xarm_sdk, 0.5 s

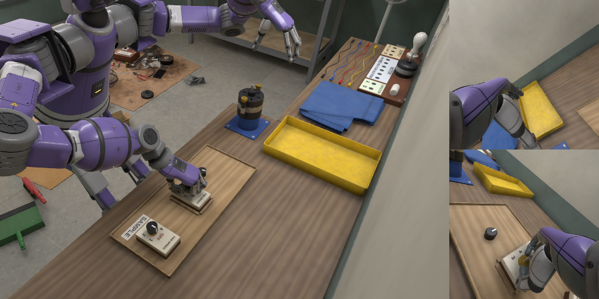R 467 -106 35, 0 0 -100, 91 42 0, 14, tips 17 26 106, 18 67 108, 7 43 74, -10 40 66. L 525 251 340, 0 0 -100, -100 0 0, 96, tips 15 12 123, 21 -106 124, 4 -106 125, -13 -107 122. Base. Camera 840 -590 761, -35 65 -67, 86 51 5
right.set_servo_cartesian([467.5, -105.8, 35.0, 179.8, 0.2, 114.7])
right.set_gripper_position(123)
right.move_thumb(16.7, 26.4, 106.4)
right.move_index(17.5, 67.2, 107.8)
right.move_middle(6.6, 43.4, 74.0)
right.move_ring(-9.9, 40.1, 65.9)
left.set_servo_cartesian([524.6, 251.1, 339.6, -179.9, -0.1, -90.0])
left.set_gripper_position(850)
left.move_thumb(15.1, 12.0, 123.1)
left.move_index(21.1, -105.7, 124.2)
left.move_middle(4.0, -106.2, 125.3)
left.move_ring(-12.5, -106.9, 121.5)
base.move(0.0, 0.0, 0.0)

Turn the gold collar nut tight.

right.set_servo_cartesian([465.5, -106.4, 34.1, 180.1, -0.1, 92.0])
right.set_gripper_position(0)
right.move_thumb(18.3, 39.4, 101.8)
right.move_index(19.5, 52.8, 102.3)
right.move_middle(6.6, 43.4, 72.0)
right.move_ring(-9.9, 40.1, 63.9)
left.set_servo_cartesian([524.6, 251.1, 339.7, -179.9, -0.1, -90.0])
base.move(0.1, 0.1, 0.0)
